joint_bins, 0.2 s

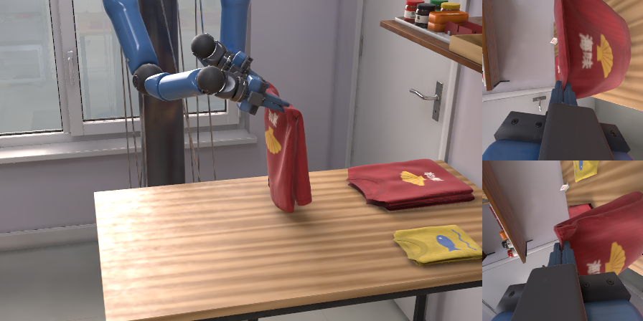R joints -14 26 83 58 -73 30, 622 104 360, 23 90 -38, -10 -37 -92, 6. L joints -43 2 123 -66 -110 -27, 440 139 361, 54 67 -51, -29 -43 -86, 6. Torso joints 841. Base. Camera 2166 -787 944, -83 41 -39, 44 90 1

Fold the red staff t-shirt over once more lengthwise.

124 131 123 120 127 129 12 133 124 131 138 131 130 12 128 128 128 128
